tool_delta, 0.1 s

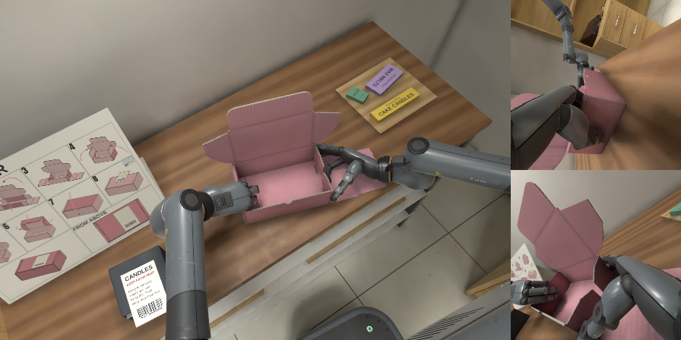R 103 821 420, -88 28 -40, -38 12 92, 96, tips 14 -18 120, 32 134 106, 6 128 119, -12 41 108. L -92 823 376, 11 81 58, -97 20 -10, 9, tips 13 -27 125, 24 -53 119, 6 -53 119, -14 -44 56. Base. Camera 858, -7 88 48, 100 7 0

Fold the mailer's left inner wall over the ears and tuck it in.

R497505504500501501500t501510504i500499501m500499501r499506504 L501502507501503501491t502490498i500502499m500501500r500499502 B500500500
